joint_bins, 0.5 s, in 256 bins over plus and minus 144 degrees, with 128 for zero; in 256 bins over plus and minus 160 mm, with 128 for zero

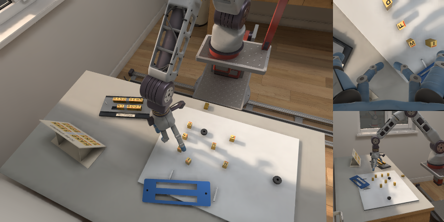R joints 9 38 98 -1 44 -63, 863 -97 84, -1 -1 -100, 59 81 -1, 126, tips 18 -98 131, 18 104 128, -18 20 147, -18 -19 147. Torso joints 386. Camera 1184 109 758, -50 -29 -82, -39 92 -8

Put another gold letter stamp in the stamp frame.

124 129 126 128 129 90 255 128 128 128 128 128 128 128 128 128 128 128 128 128
